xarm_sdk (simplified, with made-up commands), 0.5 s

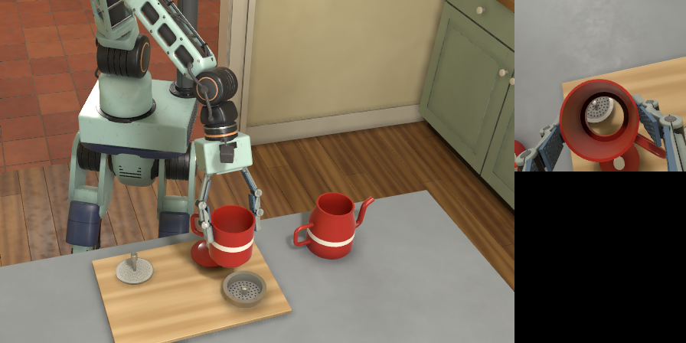R 489 319 173, 36 20 -91, 48 -88 0, 87. Camera 1542 387 1094, -80 -2 -59, -8 99 7
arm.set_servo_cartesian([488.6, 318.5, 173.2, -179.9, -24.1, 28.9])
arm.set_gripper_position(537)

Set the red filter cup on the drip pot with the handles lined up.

arm.set_servo_cartesian([416.0, 400.0, 207.6, -180.4, -23.6, 34.9])
arm.set_gripper_position(477)
